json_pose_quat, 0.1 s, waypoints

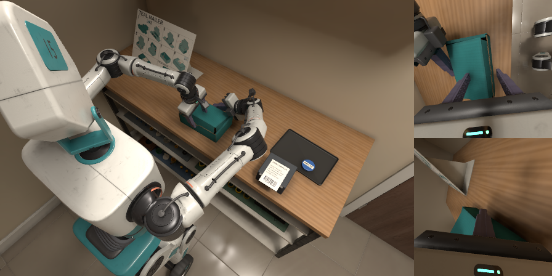R 627 12 846, 9 82 -57, 11 -58 -81, 0. L 496 12 891, 23 1 -97, -97 0 -23, 79. Base. Camera -5 -419 1701, 44 34 -83, 59 -81 -2
{"right": {"position": [0.627, 0.012, 0.846], "rotation": [0.459, -0.886, -0.028, -0.064], "gripper": 0.000}, "left": {"position": [0.496, 0.012, 0.891], "rotation": [0.083, -0.702, 0.703, -0.078], "gripper": 0.079}, "base": [0.000, 0.000, 0.000]}

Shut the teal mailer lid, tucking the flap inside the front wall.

{"right": {"position": [0.629, 0.011, 0.846], "rotation": [0.459, -0.886, -0.031, -0.066]}, "left": {"position": [0.493, 0.012, 0.884], "rotation": [0.043, -0.705, 0.706, -0.041], "gripper": 0.080}, "base": [0.000, 0.000, 0.001]}
